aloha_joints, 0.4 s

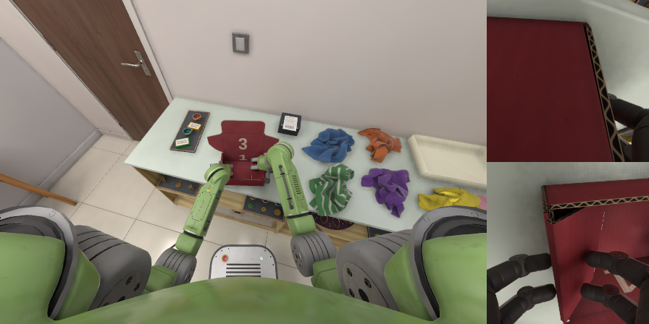R joints -11 -29 68 65 36 -99 -45, 515 -89 61, 34 16 -93, 3 98 18, 30, tips 18 -22 131, 18 24 132, -18 20 130, -18 -21 130. L joints -18 -24 39 85 7 -76 -48, 533 107 21, 61 4 -79, -1 100 4, 4, tips 17 13 130, 18 -7 130, -18 -8 130, -18 12 130. Torso joints 726. Base. Head 0 57. Camera 101 0 759, 54 0 -84, 0 -100 0
[-0.322, -0.421, 0.676, 1.483, 0.121, -1.334, -0.835, 0.03, 0.017, 0.013, 0.130, 0.018, -0.007, 0.130, -0.018, -0.008, 0.130, -0.018, 0.012, 0.130, -0.192, -0.514, 1.190, 1.133, 0.622, -1.723, -0.780, 0.24, 0.018, -0.022, 0.131, 0.018, 0.024, 0.132, -0.018, 0.020, 0.130, -0.018, -0.021, 0.130, 0.726, 0.000, 0.000, 0.000, 0.001, 1.001]

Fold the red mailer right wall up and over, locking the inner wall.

[-0.323, -0.423, 0.672, 1.487, 0.112, -1.319, -0.837, 0.00, 0.018, 0.000, 0.122, 0.018, 0.012, 0.116, -0.017, 0.010, 0.117, -0.017, -0.010, 0.113, -0.361, -0.576, 1.027, 1.258, 0.140, -1.376, -0.733, 0.19, 0.019, -0.020, 0.131, 0.018, 0.020, 0.130, -0.018, 0.018, 0.129, -0.018, -0.019, 0.129, 0.726, 0.000, 0.000, 0.000, 0.000, 1.001]
